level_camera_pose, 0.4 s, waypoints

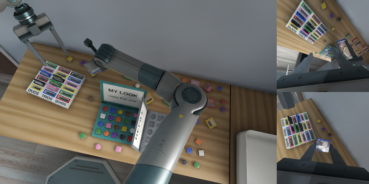R -153 822 463, -30 90 32, 77 2 64, 57. L -306 703 434, 33 87 -38, 83 -7 56, 88. Camera 978, 7 93 37, 100 -7 0
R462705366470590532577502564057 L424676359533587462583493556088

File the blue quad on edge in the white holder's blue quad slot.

R457700360461584538589523540046 L432673355538582457575500566088
